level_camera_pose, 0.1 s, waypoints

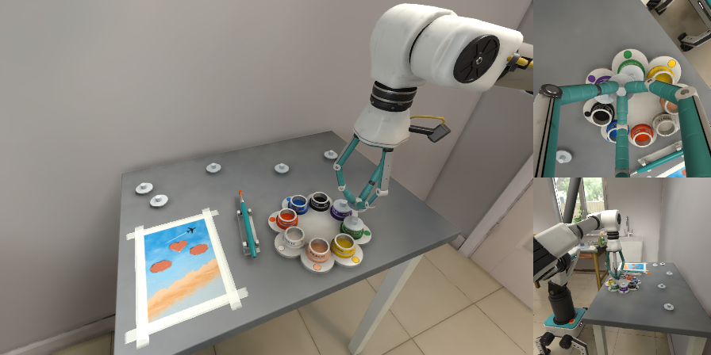R 190 355 380, 0 100 1, -79 1 -62, 8, tips 0 -11 198, 8 5 198, -9 5 198. Base. Camera 441, 1 62 79, 100 -1 0
R547589345500600501421501438008t500500500i500500500m500500500 B500500500

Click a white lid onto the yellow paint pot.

R539595330500600500422500438000t500511496i485492493m515492494
